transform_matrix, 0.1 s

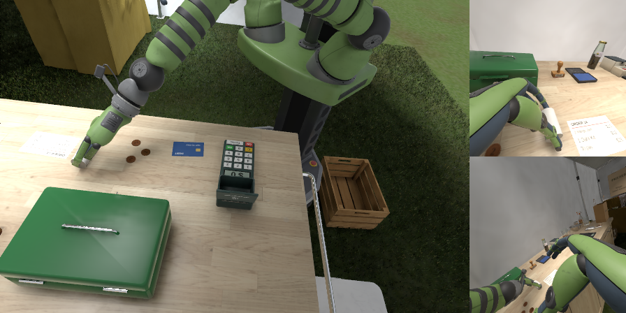R 611 -150 295, 43 71 -55, 90 -35 25, 118, tips 15 -28 141, 23 110 144, 6 110 144. L 890 20 32, 43 -44 -79, -72 -70 0, 36, tips 15 -5 147, 15 -78 144, 7 -35 71. Camera 944 582 563, -49 -45 -75, -75 65 9
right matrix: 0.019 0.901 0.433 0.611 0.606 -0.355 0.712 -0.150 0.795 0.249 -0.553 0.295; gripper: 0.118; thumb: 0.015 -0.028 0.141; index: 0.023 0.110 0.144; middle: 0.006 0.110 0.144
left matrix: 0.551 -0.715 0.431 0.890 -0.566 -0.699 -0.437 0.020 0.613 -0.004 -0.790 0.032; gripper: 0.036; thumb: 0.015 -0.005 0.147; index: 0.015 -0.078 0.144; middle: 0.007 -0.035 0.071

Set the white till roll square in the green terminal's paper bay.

right matrix: 0.018 0.901 0.433 0.611 0.607 -0.354 0.712 -0.150 0.795 0.250 -0.553 0.295
left matrix: 0.550 -0.715 0.432 0.890 -0.567 -0.699 -0.435 0.021 0.613 -0.006 -0.790 0.041; gripper: 0.021; thumb: 0.015 -0.032 0.148; index: 0.017 -0.049 0.136; middle: 0.007 -0.036 0.067
